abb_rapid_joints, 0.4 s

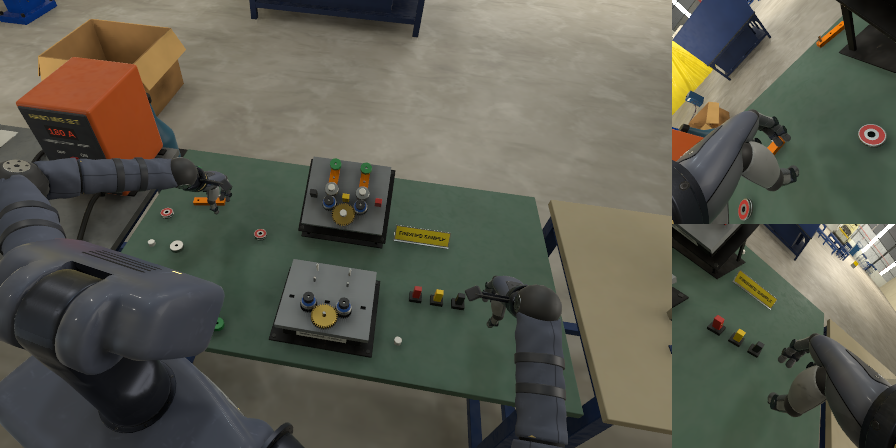R joints 49 50 -36 90 62 -71 3, 621 -323 133, 0 0 -100, 94 34 0, 48, tips 15 15 124, 24 78 126, 6 78 125, -10 40 65, -21 39 59. L joints 101 70 -121 97 57 -45 61, 571 442 78, 0 0 -100, -96 -28 0, 39, tips 15 -20 124, 24 -73 125, 6 -73 125, -10 -40 66, -22 -40 59. Torso joints 723. Base. Camera 12 -259 938, 58 33 -74, 53 -85 4
T_ROB_R: MoveAbsJ [48.6,50.3,-35.6,89.6,61.8,-70.9,2.7], vmax, fine, tool0;
T_ROB_R: g_MoveTo 48.0;
T_ROB_R: Set_thumb [15.3,15.4,124.3];
T_ROB_R: Set_index [24.2,78.4,125.7];
T_ROB_R: Set_middle [6.4,78.4,125.1];
T_ROB_R: Set_ring [-9.8,39.7,65.5];
T_ROB_R: Set_little [-21.4,39.3,59.4];
T_ROB_L: MoveAbsJ [100.5,70.4,-121.0,96.5,57.2,-44.7,60.7], vmax, fine, tool0;
T_ROB_L: g_MoveTo 38.5;
T_ROB_L: Set_thumb [15.1,-19.9,124.3];
T_ROB_L: Set_index [23.7,-73.2,125.3];
T_ROB_L: Set_middle [5.8,-73.5,124.7];
T_ROB_L: Set_ring [-9.8,-40.0,65.6];
T_ROB_L: Set_little [-21.5,-39.5,59.5];
Set_torso [722.7];
Set_base [0.0,0.0,0.0];

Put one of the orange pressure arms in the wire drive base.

T_ROB_R: MoveAbsJ [48.7,50.3,-35.6,89.7,61.8,-71.1,2.7], vmax, fine, tool0;
T_ROB_R: g_MoveTo 48.4;
T_ROB_R: Set_thumb [15.4,14.7,124.3];
T_ROB_R: Set_index [23.4,78.8,124.8];
T_ROB_R: Set_middle [6.4,78.5,125.0];
T_ROB_R: Set_ring [-9.9,39.9,65.1];
T_ROB_R: Set_little [-21.3,39.2,59.1];
T_ROB_L: MoveAbsJ [96.4,66.6,-119.9,81.3,59.6,-45.0,66.1], vmax, fine, tool0;
T_ROB_L: g_MoveTo 38.4;
T_ROB_L: Set_thumb [15.3,-19.5,124.4];
T_ROB_L: Set_index [23.0,-73.3,125.3];
T_ROB_L: Set_middle [6.3,-74.3,124.8];
T_ROB_L: Set_ring [-9.8,-40.0,65.3];
T_ROB_L: Set_little [-21.4,-39.5,59.2];
Set_torso [721.5];
Set_base [-0.1,0.0,0.0];
